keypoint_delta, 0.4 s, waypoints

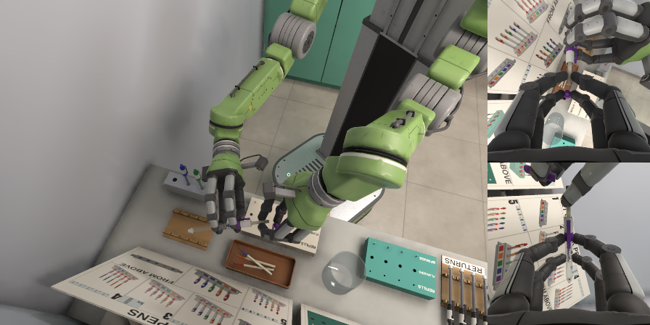R -44 580 209, 3 0 -100, -25 -97 -1, 7, tips 19 -11 146, 18 12 146, -18 11 147, -18 -11 146. L 43 566 207, -46 89 -1, -3 0 100, 2, tips 19 9 145, 18 -8 146, -18 -14 150, -18 10 149. Base. Camera 833, -1 86 51, 100 2 0

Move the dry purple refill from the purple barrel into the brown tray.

R505516501502491499496508499t500515493i499478489m499477489r499522488 L473483499557521498556521507t499493500i500508497m500515494r500489495
